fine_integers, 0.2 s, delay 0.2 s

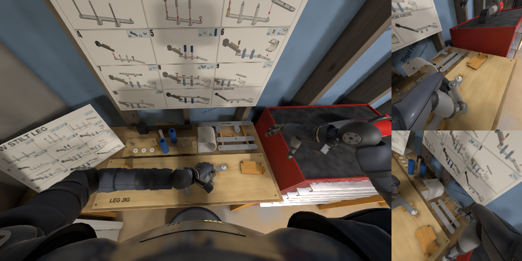R 384 -359 250, -1 9 -100, 91 42 3, 96, tips 15 -12 123, 21 106 124, 4 106 125, -13 107 122, -28 104 102. L 306 -89 75, -20 -35 -91, -85 53 -2, 4, tips 16 -33 124, 16 -59 126, 6 -45 63, -10 -42 56, -22 -42 51. Base. Camera 124 -3 721, 59 -3 -80, -4 -100 0
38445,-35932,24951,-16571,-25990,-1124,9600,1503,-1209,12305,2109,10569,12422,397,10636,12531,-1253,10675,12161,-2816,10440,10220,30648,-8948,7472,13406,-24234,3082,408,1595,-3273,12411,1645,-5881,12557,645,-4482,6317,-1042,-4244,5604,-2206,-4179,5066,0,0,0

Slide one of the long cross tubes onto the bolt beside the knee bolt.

38450,-35917,24936,-16570,-25989,-1123,9600,1492,-1200,12307,2112,10562,12425,393,10631,12533,-1256,10666,12164,-2816,10434,10224,30676,-8899,6143,13424,-24224,3115,0,1875,-4977,11816,1862,-4234,11975,643,-4481,6304,-1063,-4264,5592,-2166,-4180,5051,-1,0,-1
